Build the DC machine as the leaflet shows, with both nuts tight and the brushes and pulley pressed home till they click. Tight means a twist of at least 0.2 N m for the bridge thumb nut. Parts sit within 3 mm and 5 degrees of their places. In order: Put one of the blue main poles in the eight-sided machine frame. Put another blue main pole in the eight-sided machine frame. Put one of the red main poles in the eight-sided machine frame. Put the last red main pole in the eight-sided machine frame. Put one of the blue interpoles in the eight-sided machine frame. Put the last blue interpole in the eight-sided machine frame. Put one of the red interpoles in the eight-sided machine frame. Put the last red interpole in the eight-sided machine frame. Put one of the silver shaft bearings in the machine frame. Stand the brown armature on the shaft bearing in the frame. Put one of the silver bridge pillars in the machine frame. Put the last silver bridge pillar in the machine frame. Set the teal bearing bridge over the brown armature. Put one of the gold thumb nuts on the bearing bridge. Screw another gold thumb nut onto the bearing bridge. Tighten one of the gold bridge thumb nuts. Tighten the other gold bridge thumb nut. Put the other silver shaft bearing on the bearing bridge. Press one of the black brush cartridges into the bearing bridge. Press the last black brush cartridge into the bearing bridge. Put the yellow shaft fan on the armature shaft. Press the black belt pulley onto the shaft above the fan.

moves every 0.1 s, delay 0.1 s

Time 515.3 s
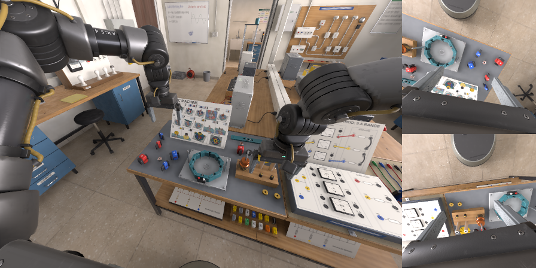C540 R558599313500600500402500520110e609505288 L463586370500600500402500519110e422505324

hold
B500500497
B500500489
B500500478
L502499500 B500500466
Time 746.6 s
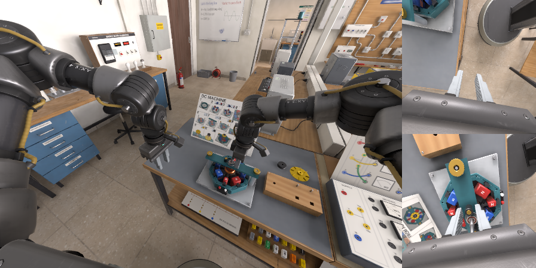C540 R544628346500600501452501412028e587533310 L465607330500600500449500414029e408515326

hold
hold
hold
hold
R500493499
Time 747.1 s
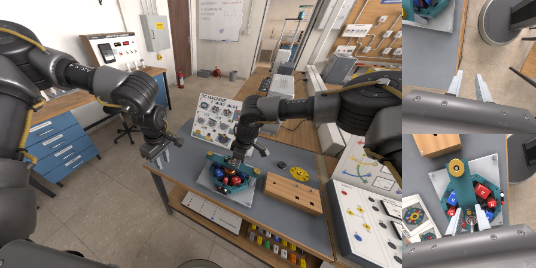C540 R544629346500600501452501412028e587533310 L465607330500600500449500414029e408515326

R500484499
R503475500
R508473500
R518479501
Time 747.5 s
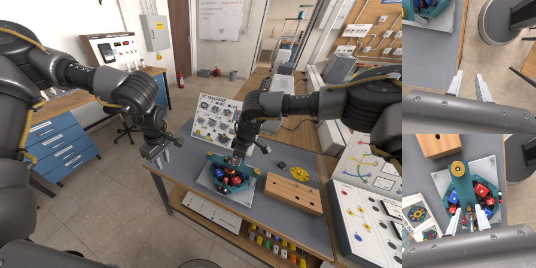C540 R544623345500600501452501412028e588529309 L465607330500600500449500414029e408515326

R529489502
R541500503500501500500
R549507504500502500500e530502490
R552511504500502500500e530503489
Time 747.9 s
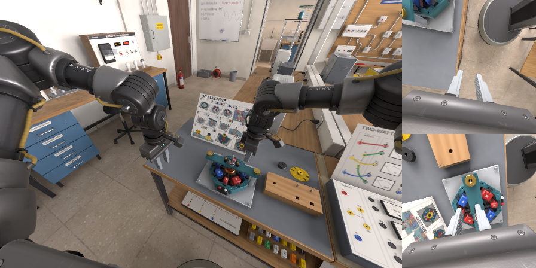C540 R555618346500600501452501412028e596526305 L465607330500600500449500414029e408515326

R552513504500502500500
R551515503500502500500
R550518503500502500500
R549519503500502500500
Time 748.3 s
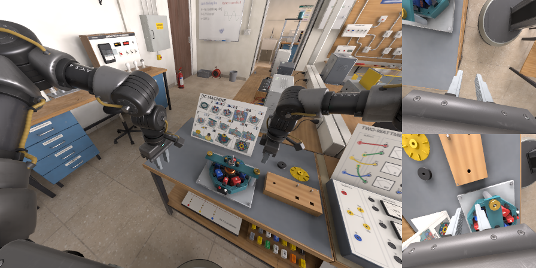C540 R579624348500600501449500414028e611530300 L465607330500600500449500414029e408515326

R550520504500503499500
R549520504500503499500
R549519503500502500500e519519492
R550519503500502500500e519524492
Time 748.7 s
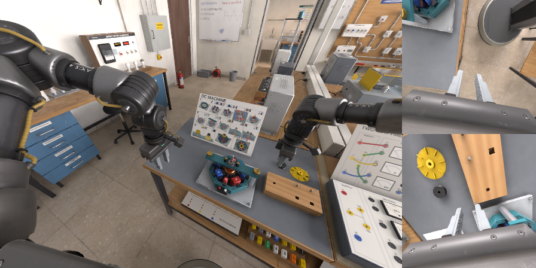C540 R596631349500600500446500416028e617535297 L464607330500600500449500414029e408515326

R550520504500502500500e516524493
R549520503500502500500e510520496
R549519504e508522497
R544520504501502499500e504524499
